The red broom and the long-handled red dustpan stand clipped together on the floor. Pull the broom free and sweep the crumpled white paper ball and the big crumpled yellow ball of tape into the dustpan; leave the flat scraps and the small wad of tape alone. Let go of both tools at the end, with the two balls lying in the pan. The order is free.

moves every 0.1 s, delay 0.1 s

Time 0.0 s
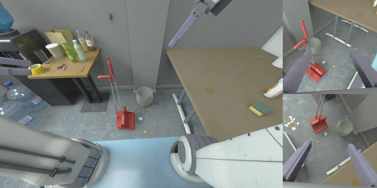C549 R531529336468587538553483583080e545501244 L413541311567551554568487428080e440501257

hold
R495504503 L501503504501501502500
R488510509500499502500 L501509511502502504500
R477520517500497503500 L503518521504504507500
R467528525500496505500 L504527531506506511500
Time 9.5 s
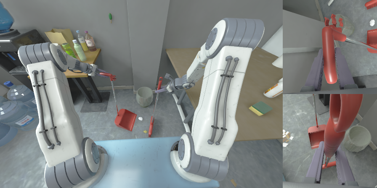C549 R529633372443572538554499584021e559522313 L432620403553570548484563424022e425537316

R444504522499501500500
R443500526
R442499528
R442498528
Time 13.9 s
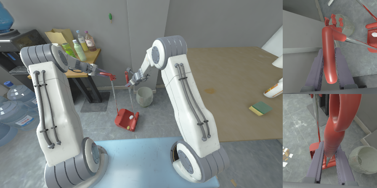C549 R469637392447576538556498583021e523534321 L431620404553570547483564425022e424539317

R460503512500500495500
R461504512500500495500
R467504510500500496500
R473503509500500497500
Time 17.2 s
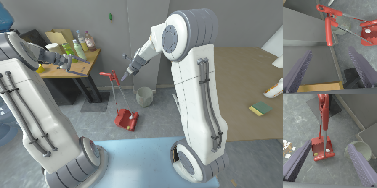C549 R473609384455581537556494582080e526517305 L407594387553570547484563424080e416528302

R501499500
L500500500
hold
R500500500
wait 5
R499499501
hold
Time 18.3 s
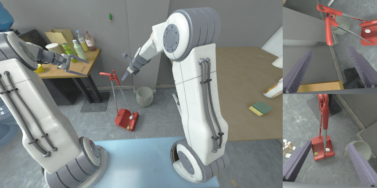C549 R474608384455581537556494582080e527516304 L406594387553570547484563424080e416528302

hold
R500500500
hold
hold
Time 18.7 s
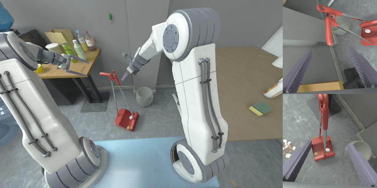C549 R473608384455581537556494582080e527517304 L406594387553570547484563424080e416528302

hold
hold
hold
hold
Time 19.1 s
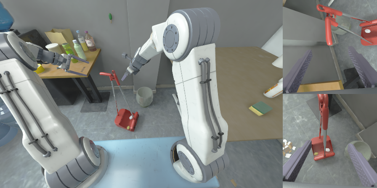C549 R473608384455581537556494582080e527517304 L406594387553570547484563424080e416528302

done
